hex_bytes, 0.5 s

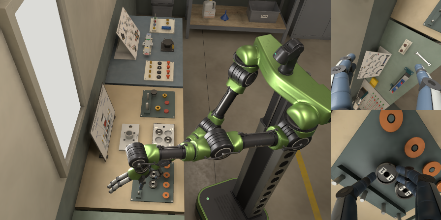R -9 1674 1031, 0 100 0, 75 0 -67, 41, tips 0 -29 145, 12 29 146, -12 30 146. L -119 1209 669, -47 87 -14, 81 49 32, 126, tips 0 75 145, 12 -74 147, -12 -74 147. Base. Camera 2561, 3 73 68, 100 -4 0

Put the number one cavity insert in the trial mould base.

8597BE72E800800800CB18008008008007E57F38007E47F28017FD804800800800000800800800800800800800800800800800800
